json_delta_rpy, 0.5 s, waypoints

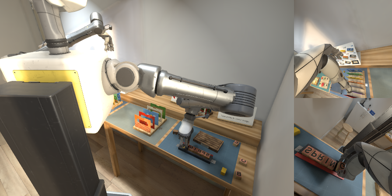R 244 -507 57, 10 -8 -99, -83 54 -12, 26, tips 15 26 134, 26 68 136, 7 70 135, -11 47 60. L 688 56 523, 0 0 -100, -100 0 0, 104, tips 9 10 133, 25 -112 135, 6 -113 135, -11 -113 131. Base. Camera -435 -365 701, 88 11 -45, 11 -99 -3

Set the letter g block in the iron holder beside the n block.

{"right": {"position": {"x": -0.2, "y": 0.2, "z": -16.4}, "rotation": {"roll": -0.7, "pitch": 0.2, "yaw": -0.3}, "grip": 0.11, "thumb": {"thumb_x": 0.0, "thumb_y": 26.0, "thumb_z": -8.0}, "index": {"index_x": -1.6, "index_y": -14.1, "index_z": -4.2}, "middle": {"middle_x": 0.0, "middle_y": -10.5, "middle_z": -4.5}, "ring": {"ring_x": 0.0, "ring_y": 0.1, "ring_z": 0.0}}, "left": {"position": {"x": -0.1, "y": 0.0, "z": 0.0}}}
